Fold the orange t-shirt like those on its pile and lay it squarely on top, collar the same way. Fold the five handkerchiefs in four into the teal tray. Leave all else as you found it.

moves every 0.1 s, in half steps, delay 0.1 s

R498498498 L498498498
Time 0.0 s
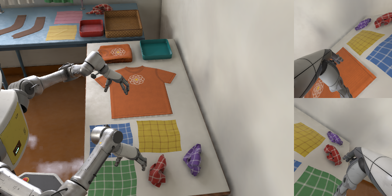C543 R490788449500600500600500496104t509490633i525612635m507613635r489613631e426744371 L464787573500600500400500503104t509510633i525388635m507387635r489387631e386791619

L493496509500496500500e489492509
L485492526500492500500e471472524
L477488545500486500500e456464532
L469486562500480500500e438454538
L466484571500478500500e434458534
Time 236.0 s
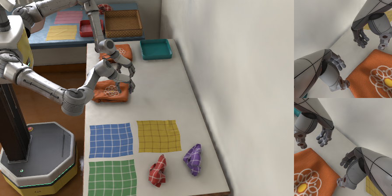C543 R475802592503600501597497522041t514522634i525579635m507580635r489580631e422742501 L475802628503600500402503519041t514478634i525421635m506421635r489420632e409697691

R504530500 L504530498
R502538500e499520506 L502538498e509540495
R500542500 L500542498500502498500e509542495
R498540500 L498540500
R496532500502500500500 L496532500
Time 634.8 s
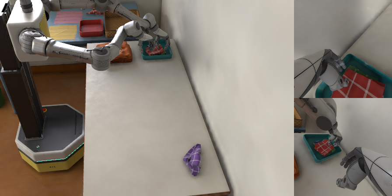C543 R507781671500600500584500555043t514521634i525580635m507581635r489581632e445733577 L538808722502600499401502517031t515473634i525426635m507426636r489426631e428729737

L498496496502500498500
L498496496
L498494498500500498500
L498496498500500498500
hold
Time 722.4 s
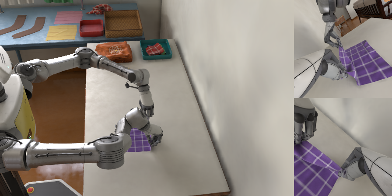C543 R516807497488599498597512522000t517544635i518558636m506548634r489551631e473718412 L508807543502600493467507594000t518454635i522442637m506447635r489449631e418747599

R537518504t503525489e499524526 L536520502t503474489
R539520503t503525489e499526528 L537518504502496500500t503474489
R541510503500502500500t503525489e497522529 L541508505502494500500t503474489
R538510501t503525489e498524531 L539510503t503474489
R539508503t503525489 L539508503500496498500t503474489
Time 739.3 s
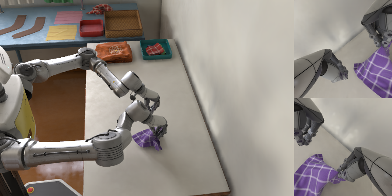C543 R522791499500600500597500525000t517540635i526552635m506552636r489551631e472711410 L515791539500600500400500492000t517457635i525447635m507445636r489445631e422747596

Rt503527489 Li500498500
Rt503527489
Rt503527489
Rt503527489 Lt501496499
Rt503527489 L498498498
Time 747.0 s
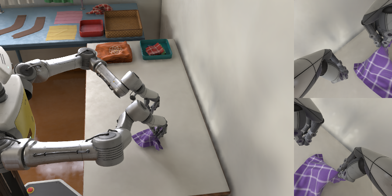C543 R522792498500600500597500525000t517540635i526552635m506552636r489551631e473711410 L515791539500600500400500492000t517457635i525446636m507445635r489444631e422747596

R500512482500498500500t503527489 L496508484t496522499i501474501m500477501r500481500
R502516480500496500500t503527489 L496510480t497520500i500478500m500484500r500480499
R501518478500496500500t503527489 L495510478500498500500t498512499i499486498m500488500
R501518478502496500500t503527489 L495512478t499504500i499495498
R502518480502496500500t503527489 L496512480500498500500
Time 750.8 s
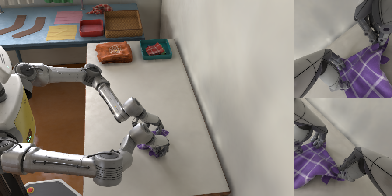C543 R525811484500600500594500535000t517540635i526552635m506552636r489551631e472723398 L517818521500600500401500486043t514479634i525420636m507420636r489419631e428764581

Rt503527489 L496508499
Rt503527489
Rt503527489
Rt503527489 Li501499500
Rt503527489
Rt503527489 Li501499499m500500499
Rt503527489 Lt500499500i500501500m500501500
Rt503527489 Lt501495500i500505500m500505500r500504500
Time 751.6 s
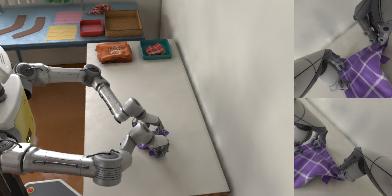C543 R525811484500600500594500535000t517540635i526552635m506552636r489551631e472723399 L517818521501600500401501486043t514479634i525420635m507420635r489419631e428764580

Rt503527489 L498504498i500504500
Rt503527489 Lt501495500i500505500m500505500r500504500
Rt503527489 L498506500t501495500i500505500m500505500r500504500
Rt503527489 Lt501495500m500505500r500504500
Rt503527489 Lt501494500i500505500m500505500r500504500
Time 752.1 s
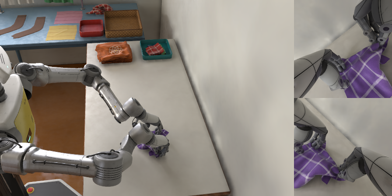C543 R525811484500600500594500535000t517540635i526552635m506552636r489551631e472723399 L517818521500600500401500487035t514476634i525425635m507426635r489424631e428764580

Rt503527489 Lt501493500i500505500m500505500r500504500
Rt503527489 Lt501493499i500505500m500505500r500504500
Rt503527489 L498506500t501492499i500505500m500505500r500504500
Rt503527489 Lt502491499i500505500m500505500r500504500
Rt503527489 Li500505500m500505500r500504500
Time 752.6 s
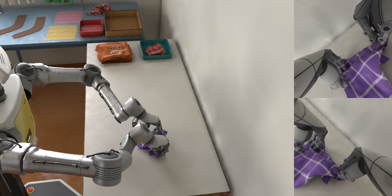C543 R525811484500600500594500535000t517540635i526552635m506552636r489551631e472723399 L517818521500600500401500487020t515470634i525433635m507434635r489431631e428764580

Rt503527489 Lt501496500i500505500m500505500r500504500
Rt503527489 Lt501496500i500505500m500505500r500504500
Rt503527489 L496506499t501495500i500505500m500505500r500504500
Rt503527489 Lt501495500i500505500m500505500r500504500
Rt503527489 L498508498t501494500i500505500m500506500r500504500
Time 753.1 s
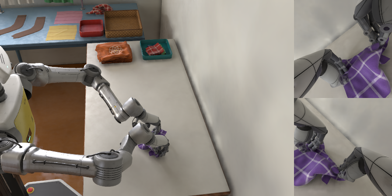C543 R525811484500600500594500535000t517540635i526552635m506552636r489551631e472723398 L517818521500600500401500486009t516466635i525440635m507441636r489437631e428764580

Rt503527489 Lt501493500i500505500m500506500r500504500
Rt503527489 Lt501492499i500505499r500505500
Rt503527489 L498506500t502491499i500505499m500503499r500505500
Rt503527489 L500506500500500500500t502490499r500505500
Rt503527489 Lt502490499r500505500
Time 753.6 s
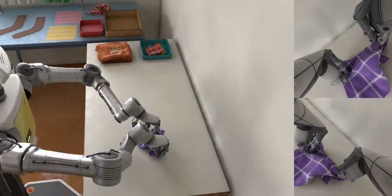C543 R525811484500600500594500535000t517540635i526552635m506552636r489551631e472723399 L517818521499600500401500487000t516463636i525447635m507448636r489444631e428764580

Rt503527489 Lt502489499
Rt503527489 Li499502499
Rt503527489 Lt502487496i498504498m499503499
Rt503527489 L498506498t502483494i498506497m499505498
Rt503527489 Lt502483495i498506498
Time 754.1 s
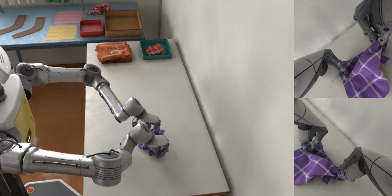C543 R525811484500600500594500535000t517540635i526552635m506552636r489551631e472723399 L517818521499600500401499487000t516461637i525447635m507447636r489449631e428764580

Rt503527489 Lt502483495
Rt503527489 Lt502483495
Rt503527489 L498506500t502483495
Rt503527489 Lt502483495
Rt503527489 Lt502483495
Rt503527489 Lt502483495
Rt503527489 Lt502483495
Rt503527489 Lt502483495
Rt503527489 Lt502483495
Rt503527489 Lt502483495
Rt503527489 Lt502483495
Rt503527489 Lt502483495
Rt503527489 Lt502483495
Rt503527489 Lt502483495
Rt503527489 Lt502483495
Rt503527489 Lt502483495
Rt503527489 Lt502483495
Rt503527489 Lt502483495
Rt503527489 Lt502483495
Rt503527489 Lt502483495
Rt503527489 Lt503477492i498509496m500506497
Rt503527489 Lt504470488i496513494m500508496
Rt503527489 Lt504469488
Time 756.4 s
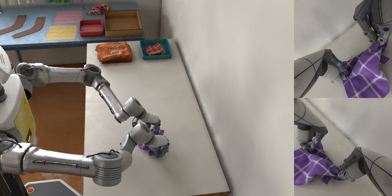C543 R525811484500600500594500535000t517540635i526552635m506552636r489551631e472723399 L517818521500600500401500487000t516461636i525448635m506448636r489449631e428764580

Rt503527489 Lt504469488
R498496496t503527489 L496502500t504469488i500515494m498508496
R499490494500502498500t503527489 L496494500500502500500t504469488
R501482492500504498500t503527489 L498482500t504469488
R499476492502504500500t503527489 L498470500500502500500t504471488
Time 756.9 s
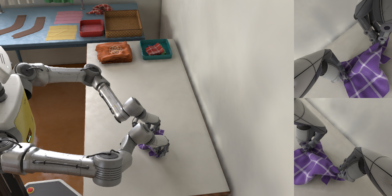C543 R525811484500600500594500535000t517540635i526552635m506552636r489551631e472723398 L517817521499600500401500487000t517459636i518446635m506450635r489449631e428764581

R495472495502504500500t503527489 L498464500t503474489
R496472497500504500500t503527489 L498462502500502500500t503474489
R496472499498504500500t503527489 L499462504500504500500t503474489
R496470500498504500500t503527489 L499464504t503474489
R498470500500504500500t503527489e499476506 L499464504t503474489
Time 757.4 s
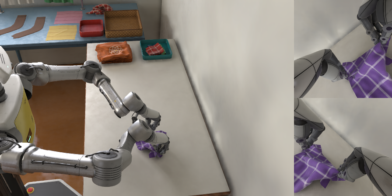C543 R525804483501600500595499531000t517540635i526552635m506552636r489551631e472718396 L517809522500600500401500490000t517456635i518446635m506452634r489449631e429759583

R498472498t503527489 L499462504500502498500t503474489e505478507
R496470499500504500500t503527489 L496462502t500498499i507500500m501493501r500496500
R496468499t503527489 L498462502
R496474499500504500500t503527489 L498466502
R500472498500504500500t503527489 L500462502500502502500t501489497i500507498m500499500
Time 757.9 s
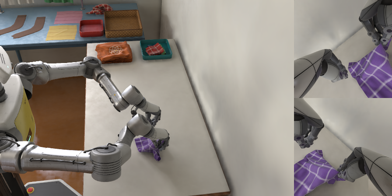C543 R524796483501600500596499528000t517540635i526552635m506552636r489551631e472712396 L517799523501600500400501491000t518455635i524444636m506448634r489446631e429754585

R498474498t503527489 L498466500t501490497i498506498m500501500
R496478500500502500500t503527489 L498474500t500496499i499503499m500501500
R498486500t503527489 L498482500t500499499i499502499m500500501
Rt503527489 Lt500498499m500499500
Rt503527489 Lt500498499i500499500m500499500
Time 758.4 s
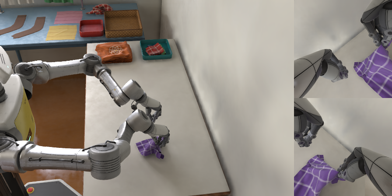C543 R524790483501600500597499525000t517540635i526552635m506552636r489551631e471708396 L517792523500600500400500492000t517456635i525446636m506446635r489445631e430750586

R498498498t503527489 Lt501496499i500499500
Rt503527489
Rt503527489 Lm500501500
Rt503527489
Rt503527489
Rt503527489 Lt501496499i501499500
Rt503527489
Rt503527489 Lt501497499i501498500
Rt503527489 Lm500499500
Rt503527489 Lt500498499
Rt503527489 Lt501497499
Rt503527489 Lt501496499i500498500m500501500
Rt503527489 Lm500501500
Rt503527489
Rt503527489
Rt503527489
Rt503527489
Rt503527489 Lt501497499
Rt503527489
Rt503527489
Rt503527489
Rt503527489
Rt503527489 Li501498500
Rt503527489 Li501498500
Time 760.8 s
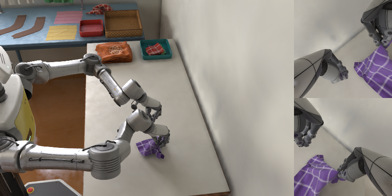C543 R524790483501600500597499525000t517540635i526552635m506552636r489551631e471708396 L517792523500600500400500492000t517457635i525447635m507446635r489445631e430750586

Rt503527489
Rt503527489
Rt503527489
Rt503527489
Rt503527489
Rt503527489
Rt503527489
Rt503527489
Rt503527489
Rt503527489
Rt503527489
Rt503527489
Rt503527489
Rt503527489
Rt503527489 Li500497500
Rt503527489
Rt503527489
Rt503527489 Li501498500
Rt503527489 Li501498500
Rt503527489 Li501498500
Rt503527489
Rt503527489
Rt503527489
Rt503527489
Rt503527489
Rt503527489
Rt503527489
Rt503527489
Rt503527489
Rt503527489
Rt503527489
Rt503527489
Rt503527489
Rt503527489
Rt503527489
Rt503527489
Rt503527489
Rt503527489
Rt503527489
Rt503527489
Rt503527489
Rt503527489
Rt503527489
Rt503527489
Rt503527489
Rt503527489
Rt503527489
Rt503527489
Rt503527489
Rt503527489
Rt503527489
Rt503527489
Rt503527489
Rt503527489
Rt503527489
Rt503527489
Rt503527489
Rt503527489
Rt503527489
Rt503527489
Rt503527489
Rt503527489
Rt503527489
Rt503527489
Rt503527489
Rt503527489
Rt503527489
Rt503527489
Rt503527489
Rt503527489
Rt503527489
Rt503527489
Rt503527489
Rt503527489
Rt503527489
Rt503527489
Rt503527489
Rt503527489
Rt503527489
Rt503527489
Rt503527489
Rt503527489 Li501497500
Rt503527489 L498504496t500503499i502489502m500495500r500495501
R498498498502500502500t503527489 L497512494500498498500t498514500i502482502m500484501r500486501
R498498498504498501500t503527489 L499522490t496523500i501474501m500476501r500482500
R498498498506496501500t503527489 L498528486500496500500t497520500i500479499m500483500r500480500
R500498496506496501500t503527489 L498528484500494500500i499487498m500488499r500486499
R500498496506496501500t503527489 L498528484
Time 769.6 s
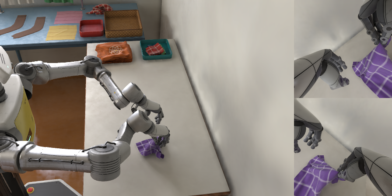C543 R524790483499600503596500527000t517540635i526552635m506552636r489551631e471709394 L517797521500600500401500489040t514478635i526421637m507424636r489424632e430754584

R498498498506496503500t503527489 L498526482500496500500i499499499e508516481
R498498498504496503500t503527489 L500524480500494500500t500500499e509514479
R498498498504496501500t503527489 L499524478502492498500t500499500e511516474
R498498498506496501500t503527489 L499524474500492500500i499501500
R498498496506496501500t503527489 L501522476500494500500
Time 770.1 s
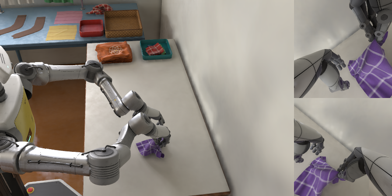C543 R524790483497600507595500530000t517540635i526552635m506552636r489551631e471710392 L517804517500600500401500484045t514480634i525419635m507420635r489419631e432758580

R500498498506496501500t503527489 L499522476500494500500t500499500
R500498500506496501500t503527489 L500524480500494500500
R498498498506496501500t503527489 L500526484500494500500
R498498498504496501500t503527489 L499528488
R498498498504496503500t503527489 L499528490
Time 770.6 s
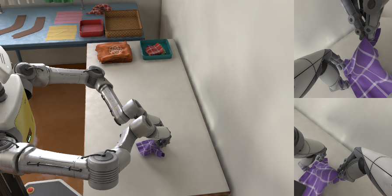C543 R524790483495599513594500534000t517540635i526552635m506552636r489551631e470711388 L518812510499600500402499478043t514479634i524420635m507420635r489419631e434763572

R498498498504498501500t503527489 L499524494500498500500
R498498498504498501500t503527489 L498520496
Rt503527489 L498510498
Rt503527489
Rt503527489
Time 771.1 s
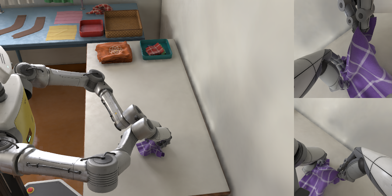C543 R524790482493598516593501536000t517540635i526552635m506552636r489551631e470712387 L518817509499600500403499477043t514479634i524420635m507420635r489419631e433766571

Rt503527489
Rt503527489
Rt503527489
Rt503527489
R496498502t503527489
Rt503527489
Rt503527489
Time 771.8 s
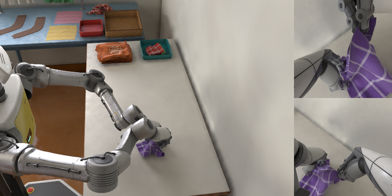C543 R524790483493598516593501536000t517540635i526552635m506552636r489551631e470712387 L518817509499600500403499477043t514479634i524420635m507420635r489419631e433766571

Rt503527489 L498500500
Rt503527489
Rt503527489
Rt503527489 L498500500
Rt503527489 L498502500
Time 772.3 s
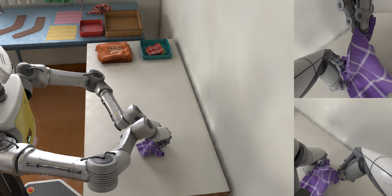C543 R524790483493598516593501536000t517540635i526552635m506552636r489551631e470712387 L518818509499600500403499477043t514479634i524420635m507420635r489419631e433766571

Rt503527489 L498504500
Rt503527489 L498504500
Rt503527489
Rt503527489
Rt503527489 Li501500500
Rt503527489
Rt503527489 Lt499503500i501496500m500497501r500497500
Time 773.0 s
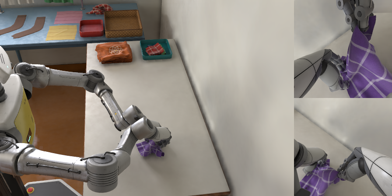C543 R524790483493598516593501536000t517540635i526552635m506552636r489551631e470712387 L518818509500600500403500477043t514479634i525420635m507420635r489419631e433767571

Rt503527489 L498502500500500500500t499508500i500492500m500492501r500494500
Rt503527489 L498504500t498512500i500487500m500487501r500491500
Rt503527489 Lt497516499i500484499m500482500r500490500
Rt503527489 Lt498515499i500485499m499482500r500491500
Rt503527489 Lt499509499i500489499m499485499
Rt503527489 Lt500499500m499490500
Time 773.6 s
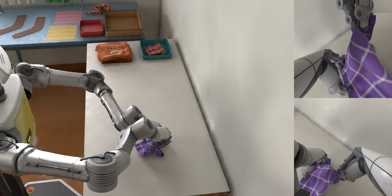C543 R524790483493598516593501536000t517540635i526552635m506552636r489551631e470712387 L518818509500600500403500477076t511495634i525402635m507405635r489407631e433767571

Rt503527489 Lt500493501i499504501m500500501r500501500
Rt503527489 Lt501484501i499513501m500508501r500504500
Rt503527489 L498504500t501478500i499518501m500512501
Rt503527489 Lt501479498i500515500m500511500r500503500
Rt503527489 Lt500485498i500510500m500509500r500505500
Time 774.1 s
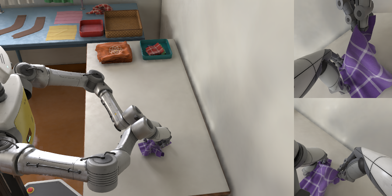C543 R524790483493598516593501536000t517540635i526552635m506552636r489551631e470712387 L518818509500600500403500477064t512487634i524409635m506404635r489408631e433767571

Rt503527489 Lt500493499i500508500m500509500r500508500
Rt503527489 L496504499t499501500m500508500r500510500
Rt503527489 Lt499502500m500506500r500510500
Rt503527489 Lt499502500m500504500r500509500
Rt503527489 Lt499502501i501503500
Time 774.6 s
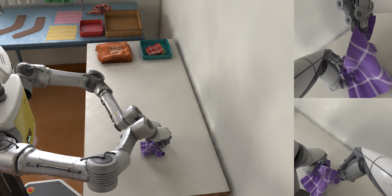C543 R524790483493598516593501536000t517540635i526552635m506552636r489551631e470712387 L518818509501600500403501477039t515474633i524420635m506417635r489419631e433767571

Rt503527489 Lt499502501i501502500
Rt503527489 Lr500502500
Rt503527489 Li500502500m500502500r500502500
Rt503527489
Rt503527489
Rt503527489 L498498500500500500500i500502500r500501500
Rt503527489 L498496500494500499500i500501500r500499500
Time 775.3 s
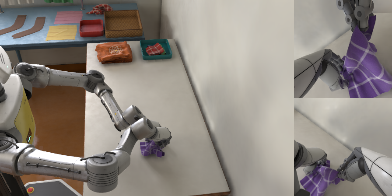C543 R524790483493598516593501536000t517540635i526552635m506552636r489551631e470712387 L518818509501600500403501477039t514476634i525421635m506421635r489426631e433767571

Rt503527489 L498492502488502499500t500502500i500499500m500499501r500496500
Rt503527489 L497482504482502498500i500497500r500493500
Rt503527489 L497476504473502495500t500502500m500499500
Rt503527489 L498478502471502493500
Rt503527489 L500480500471502493500
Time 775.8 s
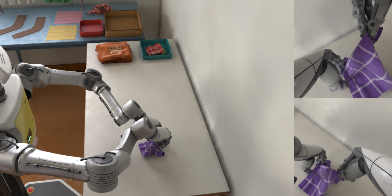C543 R524790483493598516593501536000t517540635i526552635m506552636r489551631e470712387 L518814510503599483402499478042t514478634i525420635m506420635r489420631e429768576

Rt503527489 L501484496471502493500
Rt503527489 L501488494469502494500
Rt503527489 L501492492469502494500
Rt503527489 L499498490471500493500e477520509
Rt503527489 L501504488471500493500
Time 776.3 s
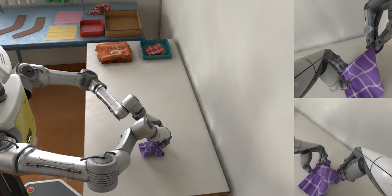C543 R524790483493598516593501536000t517540635i526552635m506552636r489551631e470712387 L519811507508590457402499481042t514478634i525420635m506420635r489420631e422773581

Rt503527489 L502506486471502493500
Rt503527489 L500510484475502495500
Rt503527489 L500508486479500496500
Rt503527489 L499504490488500497500
Rt503527489
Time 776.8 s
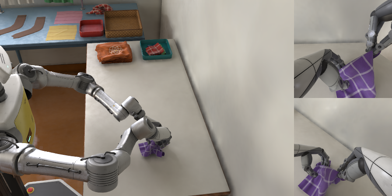C543 R524790483493598516593501536000t517540635i526552635m506552636r489551631e470712387 L520813502511577438402499482042t514478634i525420635m506420635r489420631e416779581

Rt503527489
Rt503527489
Rt503527489
Rt503527489 Lt500499500i500501500r500501500
Rt503527489 Lt501495500i500504500m500504500r500504500
Rt503527489 Li500505500r500505500
Rt503527489 Lt501496500i500505500m500504500r500505500
Rt503527489 Lt501497500i500505500m500504500r500505500
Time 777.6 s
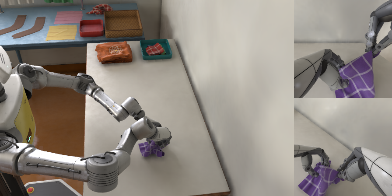C543 R524790483493598516593501536000t517540635i526552635m506552636r489551631e470712387 L520813502511577437402499482034t515474634i525424635m506424635r489424631e416780581

Rt503527489 Lt500497500i500505500m500504500r500504500
Rt503527489 Lt500497500i500505500m500504500r500504500
Rt503527489 Lt501497500i500505500m500504500r500504500
Rt503527489 Lt501497500i500505500m500504500r500504500
Rt503527489 Lt501496500i500505500m500504500r500504500
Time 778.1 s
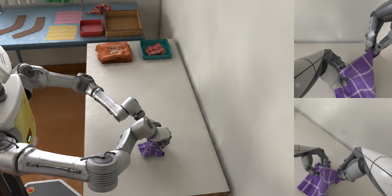C543 R524790483493598516593501536000t517540635i526552635m506552636r489551631e470712387 L520813502511577437402499482024t515470634i525431635m506430635r489430631e416780581

Rt503527489 Li500505500m500504500r500505500
Rt503527489 Lt501497500i500505500m500504500
Rt503527489 Lt501497500i500505500m500504500r500505500
Rt503527489 Lt501496500i500505500m500504500r500505500
Rt503527489 Li500506500m500504500r500505500
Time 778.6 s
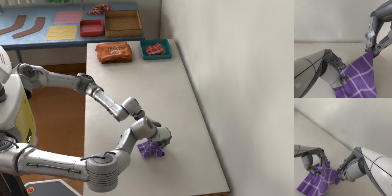C543 R524790483493598516593501536000t517540635i526552635m506552636r489551631e470712387 L520813502511577437402499482012t516465634i525439636m506436635r489437631e416780581

Rt503527489 Lt501496500i500506499m500504500r500505500
Rt503527489 Lt501496500i500506499m500504500r500505500
Rt503527489 Li500505499m500504500r500505500
Rt503527489 Lt501496500m500505500r500505500
Rt503527489 Lt501495500i500504499m500505500r500505500
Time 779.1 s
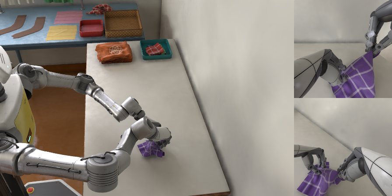C543 R524790483493598516593501536000t517540635i526552635m506552636r489551631e470712387 L520813502511577437402499482002t516462634i525445635m506442635r489445631e416780581

Rt503527489 Lt501494500m500505500
Rt503527489 Lt501493500i499503499m500505500
Rt503527489
Rt503527489 Lt502488496i498505498m500503498
Rt503527489 Lt503479493i497511496m500506497
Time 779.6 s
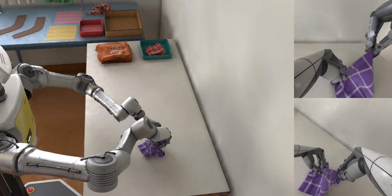C543 R524790483493598516593501536000t517540635i526552635m506552636r489551631e470712387 L520813502511577437402499482000t517460636i526446635m506447636r489449631e416780581

Rt503527489 Lt503472488i496515494m500508495
Rt503527489 Lt503472489
Rt503527489 Lt503472489
Rt503527489 Lt503473489i493510495
Rt503527489 Lt503473489
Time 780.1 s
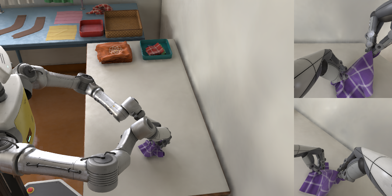C543 R524790483493598516593501536000t517540635i526552635m506552636r489551631e470712387 L520813502511577437402499482000t517458635i528450634m507446636r489449631e416780581

Rt503527489 Lt503473489i494511495
Rt503527489 Lt503473489i497514494
Rt503527489 Lt503473489
Rt503527489 Lt503473489
Rt503527489 Lt503473489
Rt503527489 Lt503473489
Rt503527489 Lt503473489
Rt503527489 Lt503473489
Rt503527489 Lt503473489
Rt503527489 Lt503473489
Rt503527489 Lt503473489
Rt503527489 Lt503473489
Rt503527489 L499494504502500500500t503473489
R498498498500502498500t503527489 L497488510508502499500t503473489
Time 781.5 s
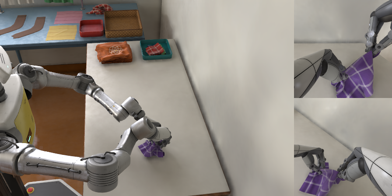C543 R524790483493598516593501536000t517540635i526552635m506552636r489551631e470712387 L520813503511577437402499482000t517458635i523446636m507446636r489449631e416779581

R498498498498504498500t503527489 L496480517512502501500t503473489
R498496500498504498500t503527489 L494476519514502502500t503473489
R496496500498504498500t503527489 L496472521518504502500t503473489
R496496499496504499500t503527489 L496470521521504504500t503473489
R498496498496504499500t503527489 L496466519521504504500t503473489
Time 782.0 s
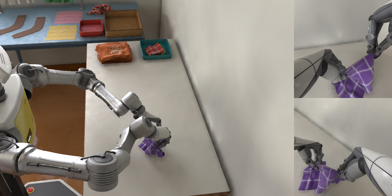C543 R524790483495599514594500533000t517540635i526552635m506552636r489551631e470712388 L519808508509585448401500484000t517458635i523446636m507446636r489449631e418774584

R498498500496504499500t503527489 L496466517519504504500t503473489
R498498500496504499500t503527489 L498468514519504504500t503473489
R498496500496504499500t503527489 L499466510520504502500t503473489
R498496498496504499500t503527489 L499464508520504502500t503473489
R498496498496504499500t503527489 L499464508519504504500t503473489
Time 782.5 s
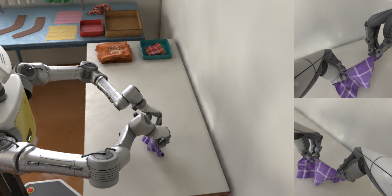C543 R524790483497599510596500529000t517540635i526552635m506552636r489551631e470711390 L519798513505594466401501488000t517458635i523446636m507446636r489449631e424761587

R498496500496504499500t503527489 L499462506519504504500t503473489e526454497
R498496500496504499500t503527489 L499462504518506502500t503473489
R498498498498504498500t503527489 L498466502514506502500t503473489
R498498498498504498500t503527489 L498474500512504503500t503473489
Rt503527489 L500484500t503473489
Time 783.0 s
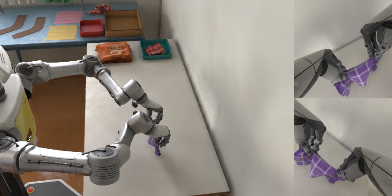C543 R524790483498600507597500526000t517540635i526552635m506552636r489551631e471710392 L519791515502598479400500492000t517458635i523446636m507446636r489449631e429752587

Rt503527489 L500492500t503473489
Rt503527489 Lt503473489
Rt503527489 Lt503473489
Rt503527489 Lt503473489
Rt503527489 Lt503473489
Rt503527489 Lt503473489
Rt503527489 Lt503473489
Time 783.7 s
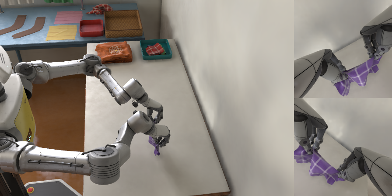C543 R524789483498600507597500525000t517540635i526552635m506552636r489551631e471710393 L519789515501598481400500492000t517458635i523446636m507446636r489449631e430750586

Rt503527489 Lt503473489
Rt503527489 Lt503473489
Rt503527489 Lt503473489
Rt503527489 Lt503473489
Rt503527489 Lt503473489
Rt503527489 Lt503473489
Rt503527489 Lt503473489
Rt503527489 Lt503473489
Rt503527489 Lt503473489
